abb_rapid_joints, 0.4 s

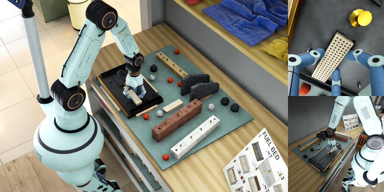R joints -9 27 129 -2 22 11, 347 61 49, -5 0 -100, 100 0 -5, 41, tips 0 -32 147, 23 14 145, -23 14 145. Torso joints 309. Base. Camera -273 -1142 1436, 34 61 -72, 85 -53 -5
MoveAbsJ [-9.5,26.7,129.3,-1.7,21.6,11.1], vmax, fine, tool0;
g_MoveTo 41.2;
Set_thumb [0.0,-32.3,146.9];
Set_index [22.8,14.0,145.1];
Set_middle [-23.0,13.7,145.3];
Set_torso [308.9];
Set_base [0.0,0.0,0.0];

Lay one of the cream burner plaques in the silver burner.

MoveAbsJ [-9.4,25.5,129.3,-1.8,23.0,10.4], vmax, fine, tool0;
g_MoveTo 60.8;
Set_thumb [0.0,-40.0,146.2];
Set_index [33.0,19.1,146.2];
Set_middle [-33.3,19.8,146.6];
Set_base [0.1,0.0,0.0];
